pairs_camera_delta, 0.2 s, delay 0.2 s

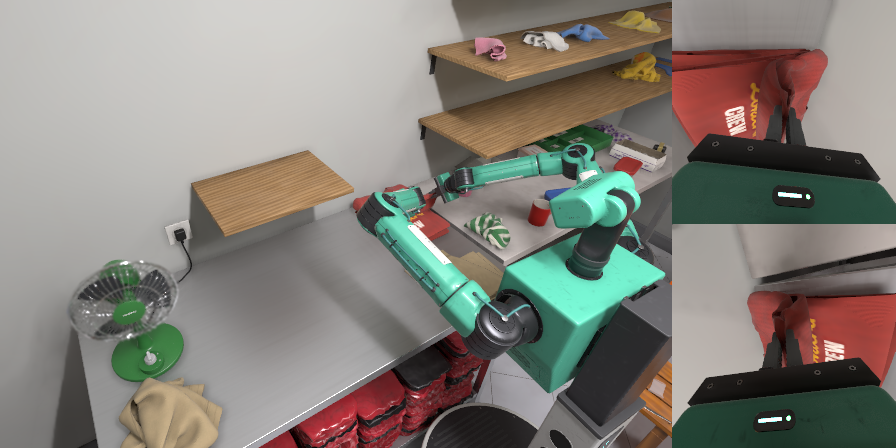R 406 -124 1771, -37 21 91, 38 92 -6, 7. L 232 -60 1681, -19 13 97, -37 -93 5, 7. Base. Camera 1974, 1 -79 -61

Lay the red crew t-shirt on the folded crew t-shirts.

R: position x=+12 y=+32 z=+2 rotation rx=-4.3 ry=+1.8 rz=-2.4 grip=-1 | L: position x=+10 y=+32 z=+2 rotation rx=-4.3 ry=+1.8 rz=-2.3 grip=-2 | base forward=+0 left=+0 turn_left=+0.0
